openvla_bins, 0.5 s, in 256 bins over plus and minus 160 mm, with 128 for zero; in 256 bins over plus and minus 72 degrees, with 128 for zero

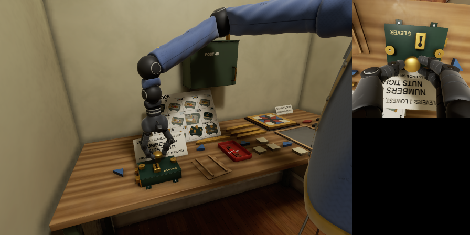R -81 153 767, 5 94 34, -96 15 -25, 31, tips 0 -27 175, 15 26 178, -15 27 177. Base. Camera 484, -5 -94 -34

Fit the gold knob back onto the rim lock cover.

128 134 130 128 128 128 27 128 128 128 128 128 128 128 128 128 128 128 128
